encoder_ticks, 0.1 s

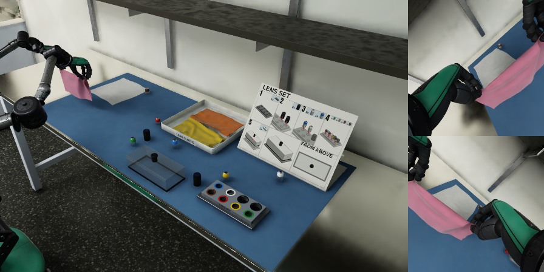R joints 109 33 -76 78 -113 69 -143, 683 -104 206, 20 7 -98, 96 17 21, 0, tips 16 42 123, 21 56 125, 4 57 125, -12 50 122, -28 53 109. L joints 98 26 -59 77 54 -78 34, 684 91 202, 19 -6 -98, -97 16 -20, 0, tips 15 -40 124, 21 -53 126, 4 -52 124, -13 -47 122, -28 -49 109. Torso joints 208. Base. Camera -100 -1590 906, 62 56 -55, 67 -75 0
3285,2422,1185,2937,758,2832,426,0,16,42,123,21,56,125,4,57,125,-12,50,122,-28,53,109,3164,2349,1373,2924,2658,1162,2440,0,15,-40,124,21,-53,126,4,-52,124,-13,-47,122,-28,-49,109,208,0,0,2048

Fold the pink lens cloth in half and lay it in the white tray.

3284,2424,1186,2937,759,2831,425,0,17,55,118,20,47,122,4,52,123,-12,51,122,-28,53,109,3165,2347,1371,2922,2657,1161,2440,0,16,-55,118,20,-42,122,4,-49,123,-13,-47,122,-27,-50,109,208,0,-2,2048
